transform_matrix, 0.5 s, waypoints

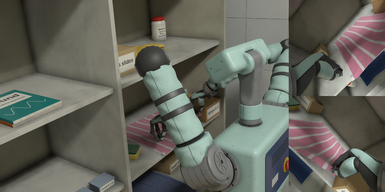R 354 -281 71, 5 -2 -100, 100 -1 5, 0, tips 12 35 103, 17 47 105, 4 46 104. L 354 -12 71, 0 -2 -100, -100 0 0, 0, tips 12 -36 104, 18 -43 106, 3 -42 105. Camera -368 926 684, 60 -72 -35, -78 -62 -8
right matrix: 0.013 0.999 0.051 0.354 1.000 -0.012 -0.016 -0.281 -0.016 0.051 -0.999 0.071; gripper: 0.000; thumb: 0.012 0.035 0.103; index: 0.017 0.047 0.105; middle: 0.004 0.046 0.104
left matrix: 0.001 -1.000 -0.001 0.354 -1.000 -0.001 -0.019 -0.012 0.019 0.001 -1.000 0.071; gripper: 0.000; thumb: 0.012 -0.036 0.104; index: 0.018 -0.043 0.106; middle: 0.003 -0.042 0.105

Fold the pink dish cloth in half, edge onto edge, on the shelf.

right matrix: 0.012 0.999 0.052 0.355 1.000 -0.012 -0.016 -0.281 -0.016 0.052 -0.999 0.071; thumb: 0.014 0.043 0.100; index: 0.017 0.040 0.102; middle: 0.004 0.045 0.104
left matrix: -0.107 -0.993 -0.052 0.356 -0.994 0.108 -0.001 -0.018 0.007 0.052 -0.999 0.048; gripper: 0.029; thumb: 0.013 -0.019 0.104; index: 0.018 -0.061 0.106; middle: 0.003 -0.060 0.105
